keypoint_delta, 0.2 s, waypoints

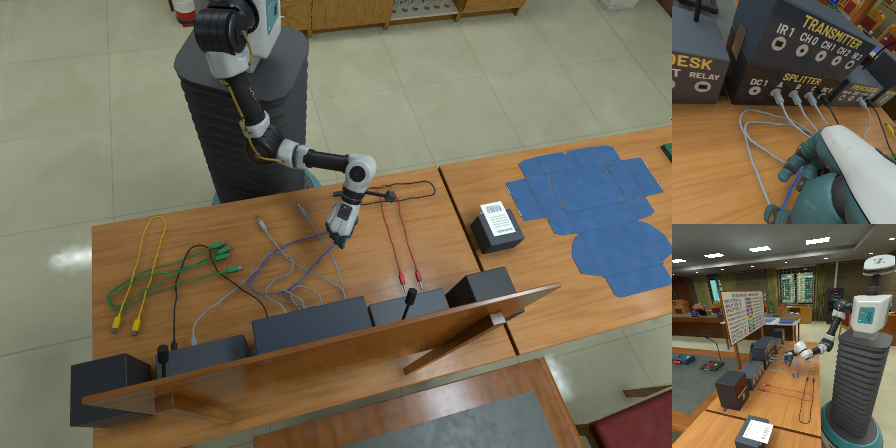R 123 1130 517, 8 99 -11, -49 -5 -87, 14, tips 15 27 124, 15 68 125, 6 43 74, -10 41 66, -21 39 60. Base. Camera 1231, 7 89 45, 100 -8 0

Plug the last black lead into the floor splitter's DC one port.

R526502514476502519483501506t500500500i500500501m500500500r500500500l500500500 B500500500
